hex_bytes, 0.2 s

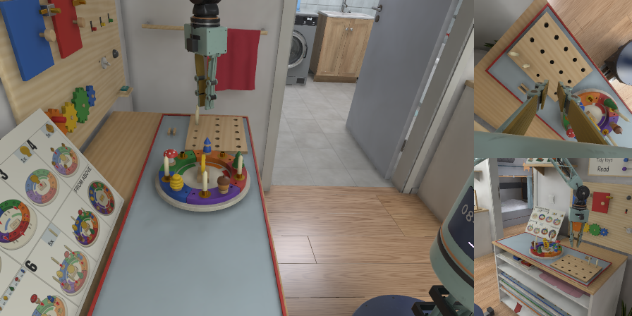R -82 396 1005, 2 100 -3, 68 -3 -74, 26. Base. Camera 557, 3 52 85, 100 -6 0

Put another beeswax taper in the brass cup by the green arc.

8E158E80A800800800DAB800800800
